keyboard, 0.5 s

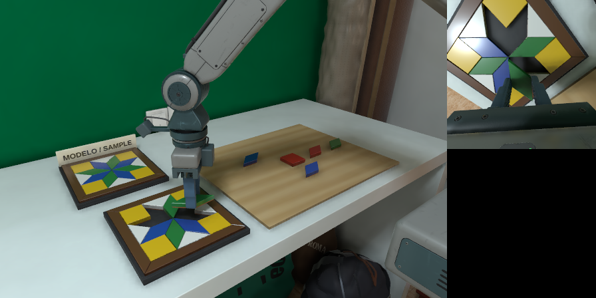R -63 359 544, 1 100 0, 9 0 100, 34. Base. Camera 418, 0 42 91, 100 0 0

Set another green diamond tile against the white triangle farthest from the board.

> a72 f8 s24 e4 x2
